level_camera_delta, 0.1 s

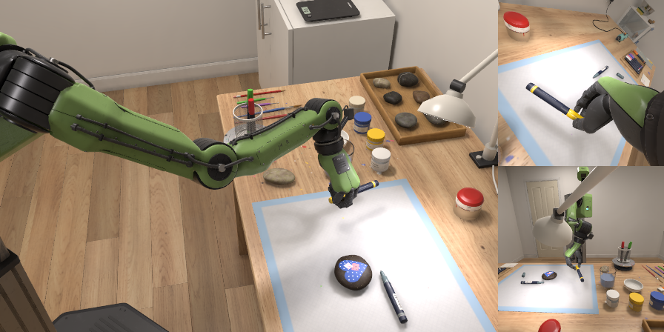R 169 896 902, -11 97 19, 49 22 -84, 11, tips 15 31 125, 24 57 125, 6 56 126, -10 41 60. Camera 980, -3 66 75, 100 5 0

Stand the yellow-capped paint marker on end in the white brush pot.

R502471517500470492489t501510497i499495498m500495498r500500500
